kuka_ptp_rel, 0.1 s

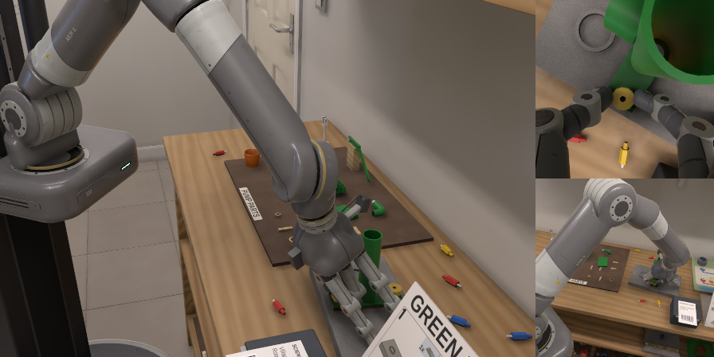R joints 9 39 -3 99 20 48 -14, 659 -27 62, 16 30 -94, 83 -56 -4, 21, tips 0 -25 175, 30 117 164, 0 19 177, -30 115 165. Torso joints 740. Camera 818 -793 675, -31 83 -46, 94 35 0

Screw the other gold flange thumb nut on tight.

PTP_REL {A1 -0.21, A2 -0.18, A3 -0.22, A4 0.34, A5 0.57, A6 -0.76, A7 1.58}
GRIP(23.7)
SET_thumb({thumb_x 0.0, thumb_y -1.5, thumb_z -0.1})
SET_middle({middle_x 0.0, middle_y 1.8, middle_z 0.6})
